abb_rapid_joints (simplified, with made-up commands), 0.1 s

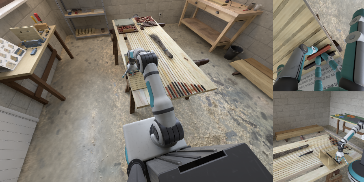R joints -1 60 62 0 58 2, 749 20 778, 0 0 -100, 100 -1 0, 19, tips 0 -18 146, 113 -37 129, 10 13 146, -11 13 146, -113 -37 129. Torso joints 604. Base. Head -15 56. Camera 12 169 1538, 54 -14 -83, -26 -97 0
MoveAbsJ [-1.5,60.0,62.3,0.4,57.8,1.7], v10, fine, tool0;
g_MoveTo 18.5;
Set_thumb [0.0,-18.3,146.3];
Set_index [112.7,-36.6,129.3];
Set_middle [10.1,13.1,145.7];
Set_ring [-10.6,13.2,145.5];
Set_little [-112.8,-36.7,129.1];
Set_torso [604.2];
Set_base [0.0,0.0,0.0];
Set_head [-14.9,56.0];

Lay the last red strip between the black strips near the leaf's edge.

MoveAbsJ [-1.5,60.2,62.2,0.4,57.7,1.7], v30, fine, tool0;
g_MoveTo 19.9;
Set_thumb [0.0,-18.4,146.3];
Set_index [113.0,-36.7,129.1];
Set_middle [10.3,14.0,146.1];
Set_ring [-10.9,14.7,146.2];
Set_little [-112.9,-37.1,129.1];
Set_base [0.2,0.1,0.0];
Set_head [-14.7,56.0];
